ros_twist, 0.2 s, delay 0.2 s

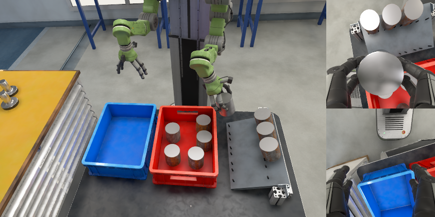R 345 -178 1007, 0 0 -100, 0 100 0, 126, tips 18 -74 147, 18 74 147, -18 74 147, -18 -74 147. L 392 334 980, -5 47 -88, 100 2 -5, 60, tips 19 38 146, 18 -38 146, -18 -37 146, -18 37 146. Base. Camera 1189 454 1798, -60 -34 -73, -40 91 -10

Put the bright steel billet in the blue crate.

right_twist: {linear: {x: 0.001, y: -0.002, z: -0.001}, angular: {x: 0.00, y: 0.00, z: 0.00}}
right_gripper: {position: 0.126}
right_thumb: {thumb_x: 0.000, thumb_y: 0.000, thumb_z: 0.000}
right_index: {index_x: 0.000, index_y: 0.000, index_z: 0.000}
right_middle: {middle_x: 0.000, middle_y: 0.000, middle_z: 0.000}
right_ring: {ring_x: 0.000, ring_y: 0.000, ring_z: 0.000}
left_twist: {linear: {x: 0.088, y: -0.210, z: -0.019}, angular: {x: -0.12, y: 0.06, z: -0.51}}
left_gripper: {position: 0.046}
left_thumb: {thumb_x: 0.000, thumb_y: 0.000, thumb_z: 0.000}
left_index: {index_x: 0.000, index_y: 0.000, index_z: 0.000}
left_middle: {middle_x: 0.000, middle_y: 0.000, middle_z: 0.000}
left_ring: {ring_x: 0.000, ring_y: 0.000, ring_z: 0.000}
cmd_vel: {linear: {x: 0.000, y: 0.000}, angular: {z: 0.00}}
